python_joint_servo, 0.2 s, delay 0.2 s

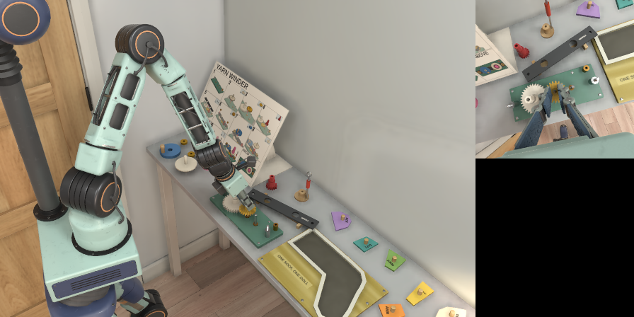R joints -45 38 -34 134 129 21 63, 474 107 80, 42 10 -90, 20 -98 -1, 16. Torso joints 383. Base. Camera 23 -921 1176, 29 72 -63, 93 -38 0
arm.servo_j([-0.777, 0.655, -0.590, 2.343, 2.246, 0.367, 1.098])
arm.gripper.move(0.016)
torso.move(0.383)
base.move(0.000, 0.000, 0.000)

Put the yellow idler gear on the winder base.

arm.servo_j([-0.794, 0.693, -0.598, 2.338, 2.291, 0.387, 1.090])
arm.gripper.move(0.009)
